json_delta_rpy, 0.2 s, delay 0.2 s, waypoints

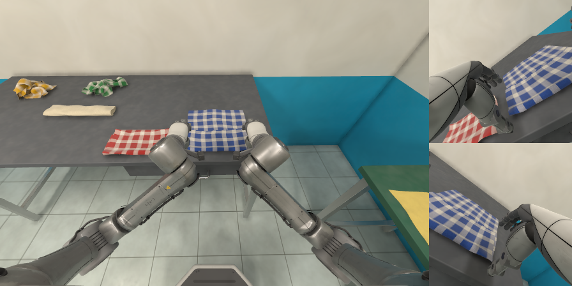R 594 -129 888, 39 1 -92, 92 1 39, 91, tips 10 -3 134, 25 105 136, 7 105 135, -12 105 131. L 590 110 887, 39 1 -92, -92 -1 -39, 91, tips 10 3 134, 25 -105 135, 7 -105 135, -12 -105 132. Base. Head 0 48. Camera 133 0 1387, 67 0 -75, 0 -100 0

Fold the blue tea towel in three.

{"right": {"position": {"x": -5.7, "y": -1.4, "z": -46.3}, "rotation": {"roll": 0.0, "pitch": -3.0, "yaw": 0.0}, "grip": 0.94, "thumb": {"thumb_x": -0.1, "thumb_y": -2.5, "thumb_z": 0.0}, "index": {"index_x": 0.0, "index_y": 3.4, "index_z": 0.0}, "middle": {"middle_x": 0.0, "middle_y": 4.2, "middle_z": 0.0}, "ring": {"ring_x": 0.0, "ring_y": 4.1, "ring_z": 0.0}}, "left": {"position": {"x": -5.3, "y": -0.2, "z": -46.0}, "rotation": {"roll": 0.0, "pitch": -3.0, "yaw": 0.0}, "grip": 0.95, "thumb": {"thumb_x": -0.2, "thumb_y": 4.2, "thumb_z": 0.0}, "index": {"index_x": 0.0, "index_y": -3.5, "index_z": 0.0}, "middle": {"middle_x": 0.0, "middle_y": -4.6, "middle_z": 0.0}, "ring": {"ring_x": 0.0, "ring_y": -4.7, "ring_z": 0.0}}, "base": {"forward": 0.0, "left": -0.2, "turn_left": 0.0}, "head": {"pan": -0.1, "tilt": 0.0}}
